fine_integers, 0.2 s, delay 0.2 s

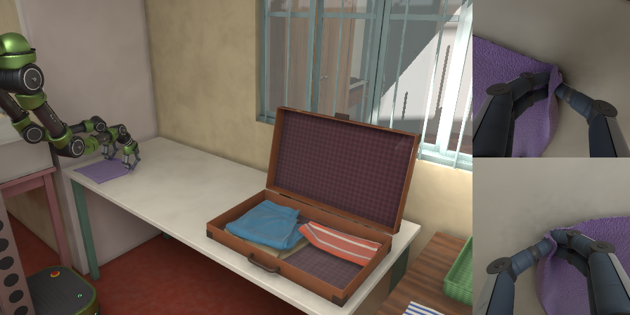R 616 -47 795, -6 0 -100, -100 3 6, 0, tips 0 -7 141, 12 8 143, -12 8 143. L 623 172 795, -7 0 -100, 98 18 -7, 2, tips 0 9 142, 12 -10 144, -12 -9 143. Base. Camera -509 -1820 1699, 69 61 -39, 66 -76 -2
61605,-4687,79522,21556,-22210,-685,0,0,-713,14110,1151,787,14330,-1152,794,14308,62257,17206,79534,-19804,-23732,684,160,0,920,14178,1151,-959,14367,-1152,-942,14337,0,0,0

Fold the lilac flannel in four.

61175,-4709,79251,21507,-22161,-784,0,0,1426,12842,1151,-944,13500,-1151,-943,13551,61875,17172,79257,-19755,-23676,769,0,0,-1359,12832,1151,926,13513,-1152,792,13560,11,0,0
